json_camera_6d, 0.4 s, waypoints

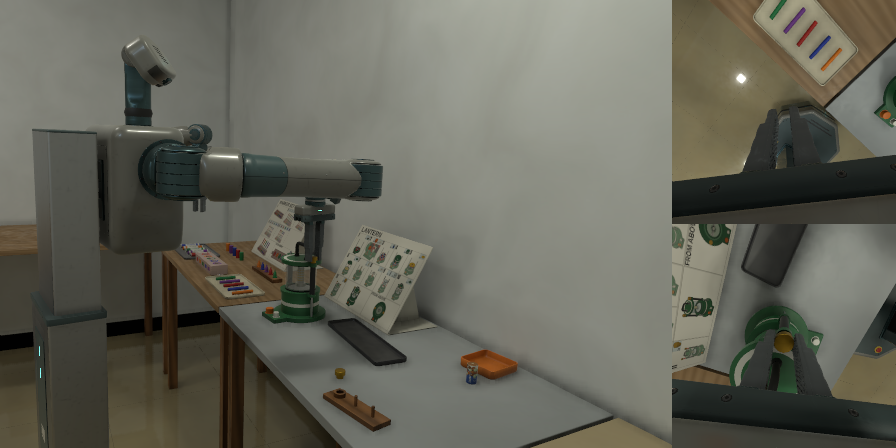R -71 104 1672, -4 99 17, -76 8 -65, 25. L -486 -56 1888, -5 99 16, 98 8 -18, 16. Base. Camera 1348, 4 -99 -16
{"right": {"position": [-0.071, 0.104, 1.672], "rotation": [0.654, 0.153, -0.741, -0.755, 0.076, -0.651], "gripper": 0.025}, "left": {"position": [-0.486, -0.056, 1.888], "rotation": [0.191, -0.148, 0.970, 0.981, 0.075, -0.181], "gripper": 0.016}, "base": [0.000, 0.000, 0.000]}

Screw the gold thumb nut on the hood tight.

{"right": {"position": [-0.072, 0.104, 1.672], "rotation": [0.750, 0.134, -0.648, -0.660, 0.089, -0.746], "gripper": 0.040}, "left": {"position": [-0.486, -0.056, 1.888], "rotation": [0.191, -0.148, 0.970, 0.980, 0.076, -0.181], "gripper": 0.016}, "base": [0.000, 0.000, 0.000]}
